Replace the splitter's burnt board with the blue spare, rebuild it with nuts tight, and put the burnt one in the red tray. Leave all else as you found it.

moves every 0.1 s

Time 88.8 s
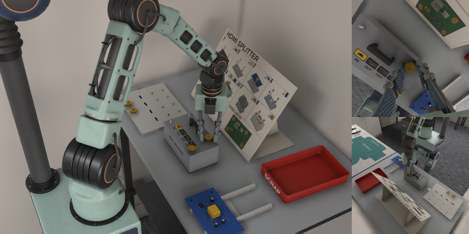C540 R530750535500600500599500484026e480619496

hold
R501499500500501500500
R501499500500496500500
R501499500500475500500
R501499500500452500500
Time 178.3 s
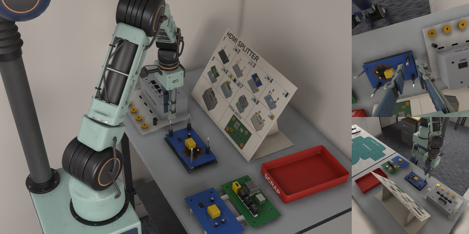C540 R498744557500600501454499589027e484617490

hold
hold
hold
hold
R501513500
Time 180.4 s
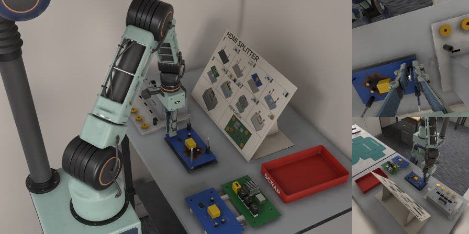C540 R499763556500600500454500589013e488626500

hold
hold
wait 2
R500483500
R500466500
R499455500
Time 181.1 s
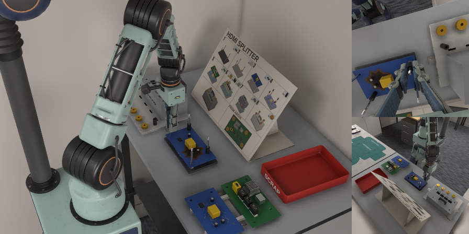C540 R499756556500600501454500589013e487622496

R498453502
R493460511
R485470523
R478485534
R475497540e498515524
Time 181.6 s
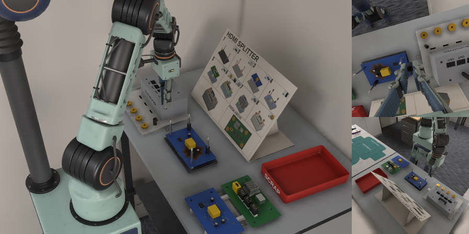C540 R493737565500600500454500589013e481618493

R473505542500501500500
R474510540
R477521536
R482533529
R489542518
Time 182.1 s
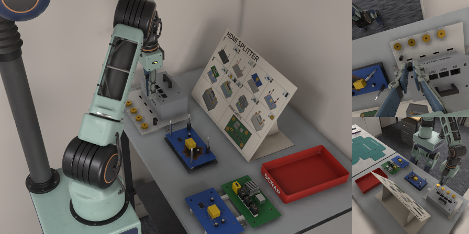C540 R481746585500600499455501589013e478631510

R494546510
R498543504
R500535501501501500500
R500523500
R500513500
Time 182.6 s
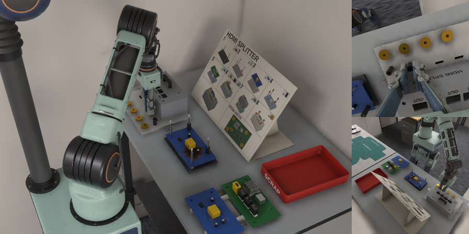C540 R479766588500600500456500590013e479642518

R500506499
hold
hold
R500502500500500500514
hold
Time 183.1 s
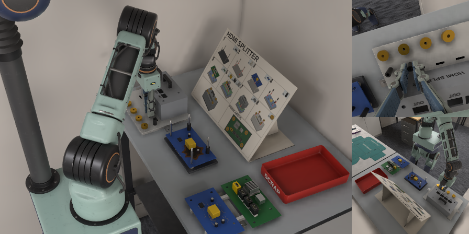C540 R479767588500600501456500590013e479643519

hold
hold
hold
hold
hold
R500483500
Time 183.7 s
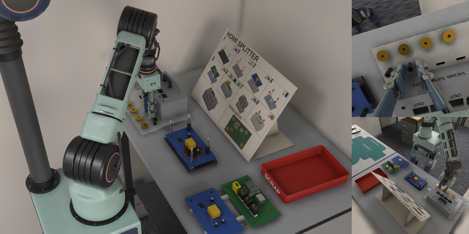C540 R479767588500600500456500590027e479643519

R501465499
R505456494
R510456489
R519461481
R526470473
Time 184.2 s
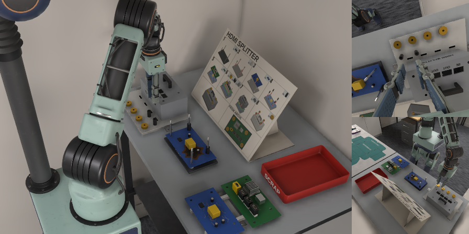C540 R483746583501600501456499590027e479630508

R532483467499499500500
R534493465e516485474
R535498465
R536499464
R535500464
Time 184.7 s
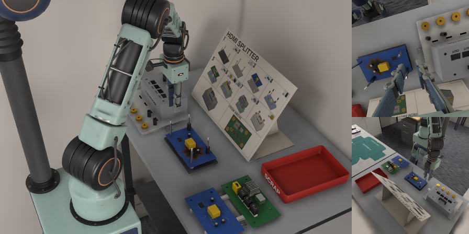C540 R504741562500600501455499589027e486621493

R535500464
R535500463
R535500464500499500500
R536500464
R535501465
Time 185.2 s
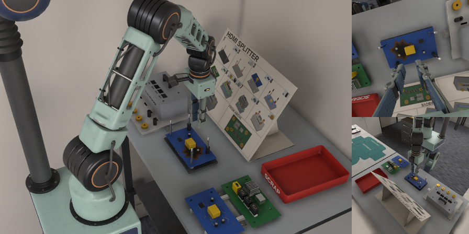C540 R523741542500600501454499589027e492616481

R528506471
R519510481
R510508490
hold
hold
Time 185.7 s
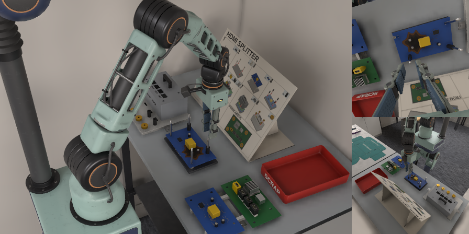C540 R530744535500600501454499589027e495617478

hold
hold
hold
R499513500
R499526500
R500531500
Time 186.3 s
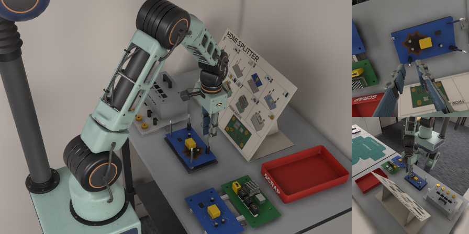C540 R530750535500600501454499589027e497619480

R500529500
R499527500
R500523500
R500514499
hold
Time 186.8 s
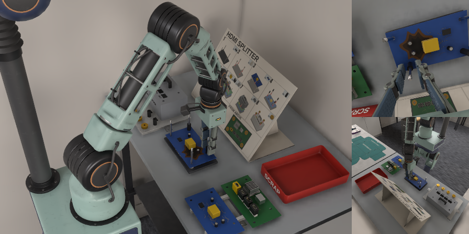C540 R530763535500600501454499589027e502625486

hold
R500499501500500500482
hold
R500500500
hold
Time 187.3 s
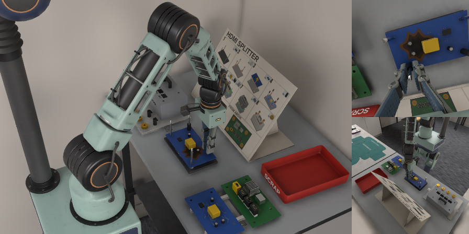C540 R530763535500600501454499589014e502625486

hold
hold
R500500500500500500496
R500500500500500500504
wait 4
R500483500
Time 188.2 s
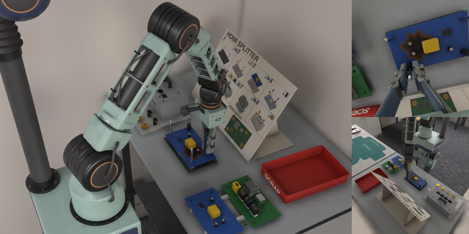C540 R530763535500600501454499589013e502625486

R500465500
R499454500
R498452502
R490460511
R480472523
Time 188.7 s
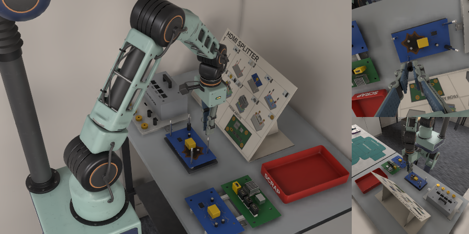C540 R528741536500600501454499589013e493615478

R473486532
R468496537e495505517
R466501538
R466501538
R466500539
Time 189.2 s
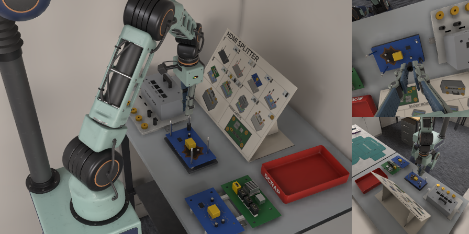C540 R511737556500600500454500589013e488618487

R466500538
R466500539
R467500539501501500500
R466500539
R466501538
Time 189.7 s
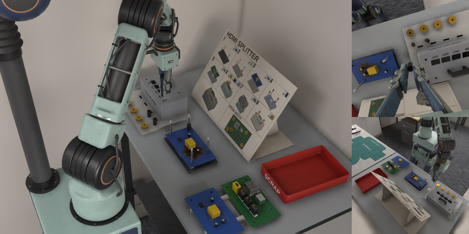C540 R492737577500600500455500589013e482625501

R467504537
R467509537
R470520534
R476531528
R484541519
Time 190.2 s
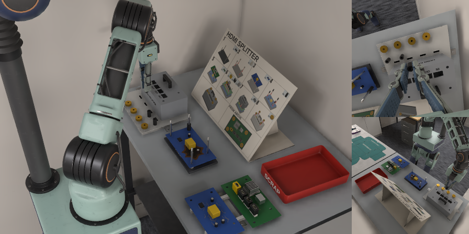C540 R476746596501600500455500589013e475638517

R491546510
R497543504e504523514
R500536501
R501525500500501501500
R500515499
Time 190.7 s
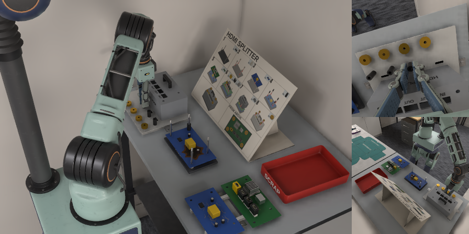C540 R473765599500600500455500589013e476650524

R500506500
hold
hold
R500503500500500500514
hold
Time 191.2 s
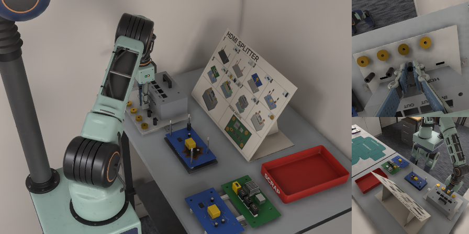C540 R473768599500600500456500590018e476651524

hold
hold
hold
hold
R500482500
R501464499
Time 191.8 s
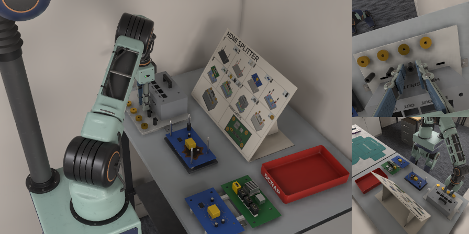C540 R473765599500600500456500590027e476649524

R506453495
R513454489
R523461481500499500500
R531472474
R537484469
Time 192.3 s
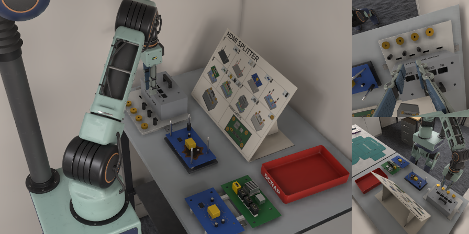C540 R483743591500600501455499589027e479634512

R539494467
R540499466
R540499467499499500500
R540500467
R539501468
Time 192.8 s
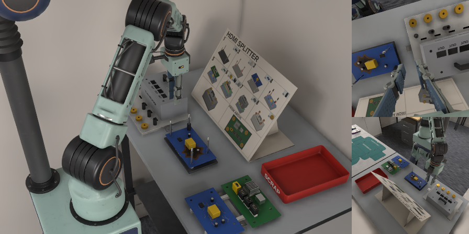C540 R505742573500600501454499589027e488626499

R532506474
R522510481e512500491
R511508490e508501496
Re502501499
hold
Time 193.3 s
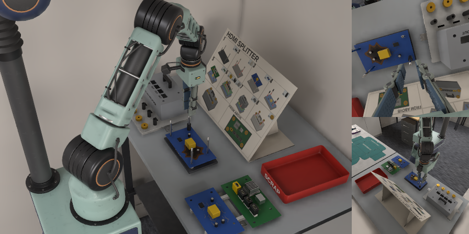C540 R515745564499600501454499589027e493625494

hold
hold
hold
R501513501
R502526501
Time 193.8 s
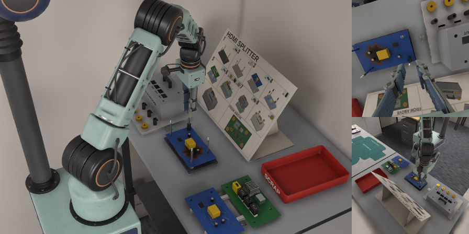C540 R515748564500600500454500589027e494626495

R502531500
R501529500
R499527500
R499524500
R500514500
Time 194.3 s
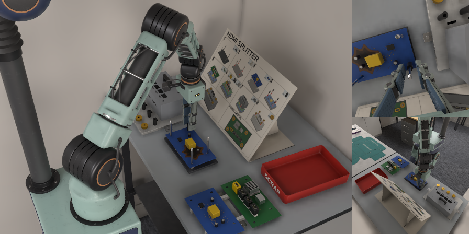C540 R515763564500600500454500589027e497633501

hold
hold
R500499500500500500482
R500500500
hold
hold
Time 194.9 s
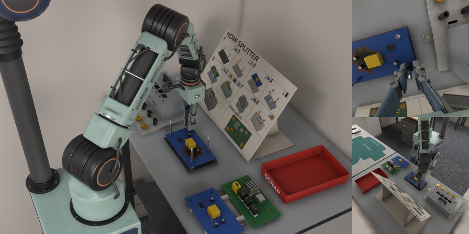C540 R515763564500600500454500589015e497634502

hold
hold
R500500500500500500496
R500500500500500500504
hold
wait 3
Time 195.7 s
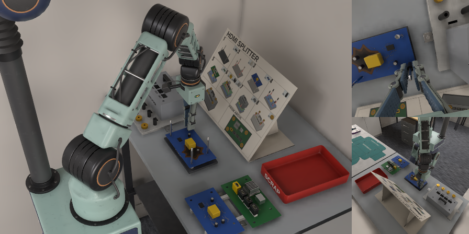C540 R515763564500600500454500589013e497634502

R500482500
R500464500
R500452499
R498451502500500500500
R488460512
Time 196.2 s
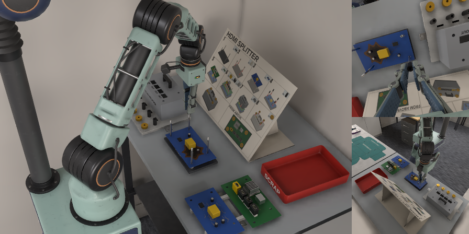C540 R515744564500600501454499589013e493625495

R476474523
R467488531
R464497535e490511522
R462501537e490514524
R462501537
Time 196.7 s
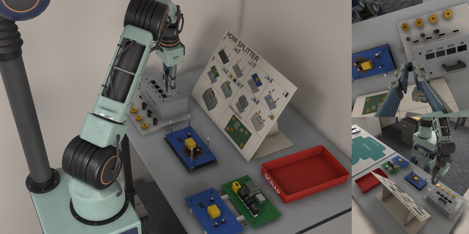C540 R496737583500600500454500589013e486628503

R461501537501501500500
R463501536
R463503536
R463507536
R467518532
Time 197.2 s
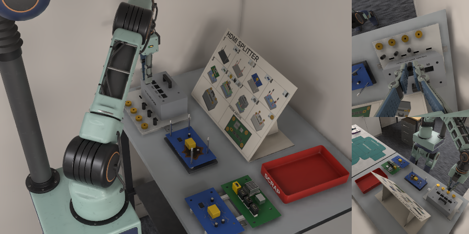C540 R475740603500600500455500589013e476640518

R472530528
R481541520
R489546511
R496545505
R499538501
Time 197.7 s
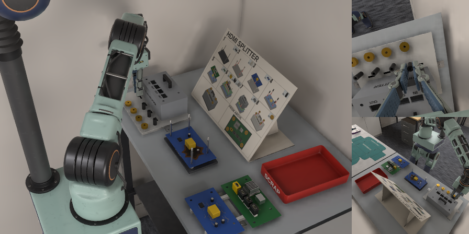C540 R468762610500600500455500589013e470657529

R501525500
R501515500500501500500
R500506500
hold
hold
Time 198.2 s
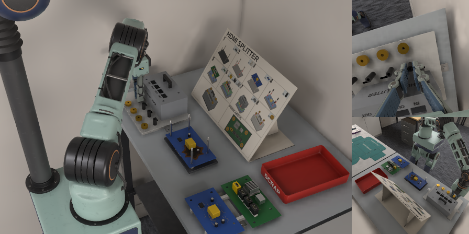C540 R468767610500600501456500590013e470661530

R500503499500500500514
hold
R500502500
hold
hold
hold
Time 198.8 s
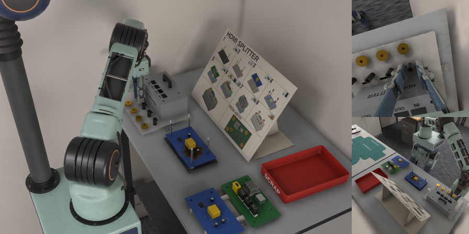C540 R468768610500600501456500590027e470661530

R500483500
R501466499
R504455495
R508455488499500500516e509471484
R514460480e513467479
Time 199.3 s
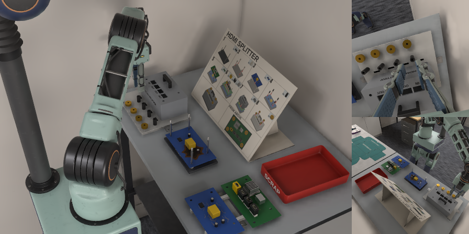C540 R469751608501600501456500590028e472650525

R520469471
R525481465500499501500
R528490461
R529496460
R529499460
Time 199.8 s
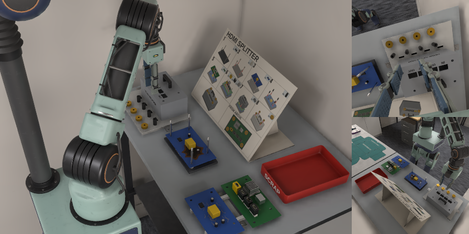C540 R483741589500600502455499589043e480631509

R529500460
R530500459
R529500459499500499500
R529500460
R529500460
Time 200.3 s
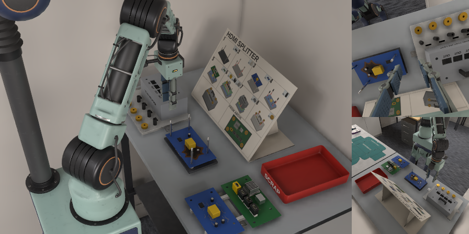C540 R499741566500600501455499589043e485621494

R529500460499499500500
R529500459
R528501462
R522507470
R514512480
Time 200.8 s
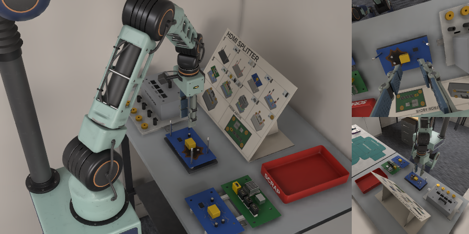C540 R513741547500600501454499589043e489616483

R507510490
hold
R501500500
hold
hold
hold
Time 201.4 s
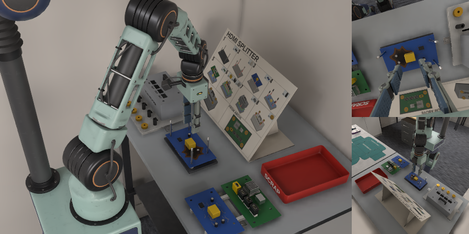C540 R516744543500600500454500589043e490616482

R500513500
R500527500
R499533500
R499532500
R500528500e512514511
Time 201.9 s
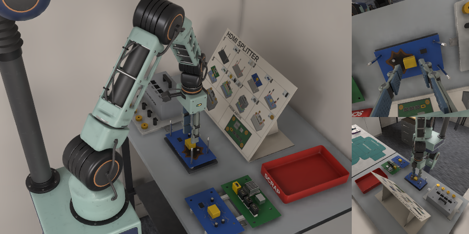C540 R516756543500600500454500589043e494622489

R500524500e510513509
R500513500
hold
hold
R500500500500500500481
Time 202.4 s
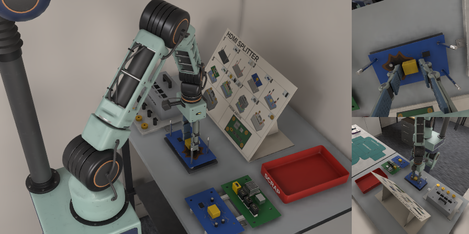C540 R516764543500600500454500589043e497625491

hold
hold
hold
hold
hold
R500500501500500500492
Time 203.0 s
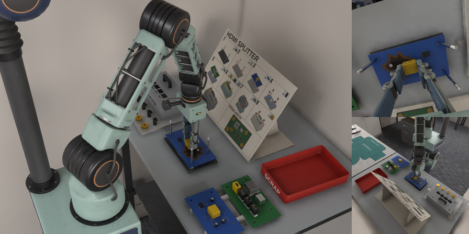C540 R516764543500600500454500589031e497625491

hold
R500500500
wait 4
R500482500
R500464500
R500452499
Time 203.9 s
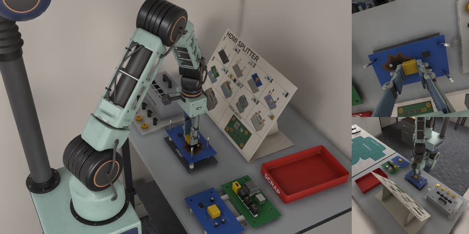C540 R516756543500600500454500589031e495621488

R502451499500499500500
R513459494500495500500
R527471487500490500500
R539485481500486501500
R545496478500483500500
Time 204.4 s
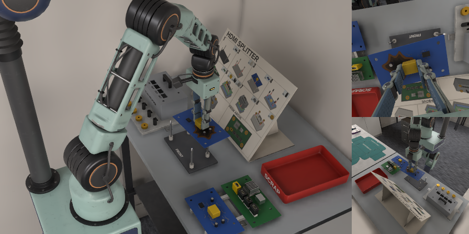C540 R524738539500600501445500584031e493615476

R546501476500482500500
R547500476500482499500
R547499476500482499500
R547500477499482499500
R547500478499482499500
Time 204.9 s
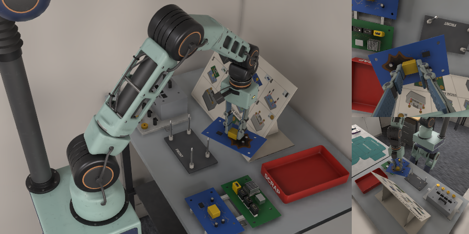C540 R552738525500600501418499558031e505619469

R547500478500481499500
R548499480500478499500
R550499483500476499500
R551500487500474499500
R551501490500472499500
